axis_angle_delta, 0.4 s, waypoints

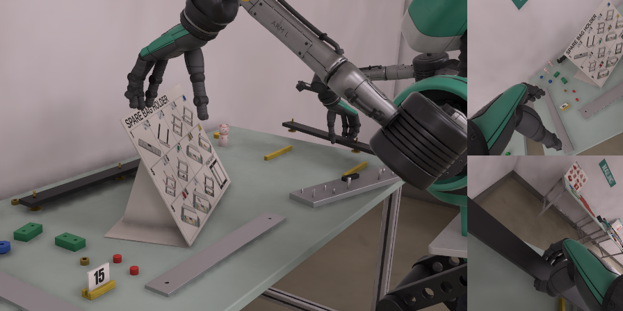R 566 -513 57, -11 2 -99, -26 -97 1, 40, tips 16 17 125, 21 72 126, 4 73 125, -13 73 122, -28 68 109. L 385 524 358, 1 1 -100, -100 -1 -1, 96, tips 15 10 124, 21 -103 125, 4 -104 125, -12 -104 122, -27 -100 104. Base. Camera -215 1241 569, 53 -79 -30, -82 -57 4

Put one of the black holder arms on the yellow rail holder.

right position: 0.0 0.0 -0.4; rotation: -0.38 -0.05 0.92 0.1; gripper: 2.5; thumb: 0.0 1.9 -0.4; index: -0.1 -1.0 -0.2; middle: 0.0 -0.6 -0.2; ring: 0.0 -0.2 -0.1; little: 0.0 0.0 0.0
left position: 0.0 0.1 0.0; gripper: 9.6; thumb: 0.0 0.0 0.0; index: 0.0 0.0 0.1; middle: 0.0 0.0 0.0; ring: 0.0 0.0 0.0; little: -0.1 -0.3 -0.2
